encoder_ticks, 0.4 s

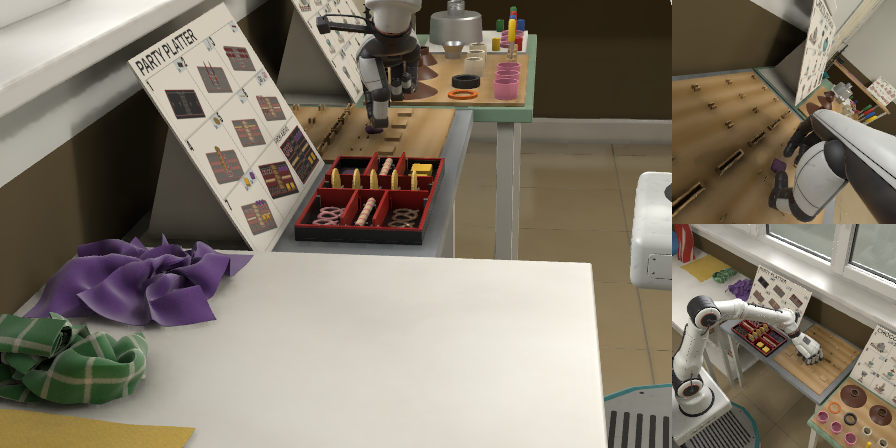R joints 9 20 107 -63 53 80, 630 -196 752, 0 -1 -100, 35 -94 0, 14, tips 24 42 154, 25 92 157, 9 62 104, -14 58 93, -31 56 84. Torso joints 317. Base. Camera 169 1582 1266, 27 -89 -35, -96 -28 -4
2146,2274,3261,1336,2647,2959,14,24,42,154,25,92,157,9,62,104,-14,58,93,-31,56,84,317,0,0,2048

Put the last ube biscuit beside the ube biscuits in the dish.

2146,2271,3258,1340,2652,2950,14,24,43,154,24,91,156,8,62,105,-14,57,93,-30,56,85,316,0,0,2048
